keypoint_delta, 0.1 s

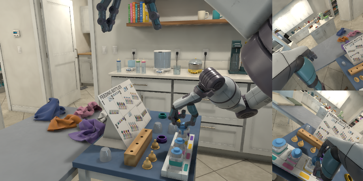R 206 408 903, 0 100 0, -94 0 33, 7, tips 24 37 134, 27 74 136, 9 56 79. L -13 -32 602, 0 100 0, 96 0 -29, 119, tips 22 14 152, 30 -130 154, 6 -130 154. Base. Camera 535, 0 25 97, 100 2 0

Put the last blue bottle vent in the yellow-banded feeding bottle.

R500508500493499502507499497t501506498i501494497m500500500 L500500500 B500500500
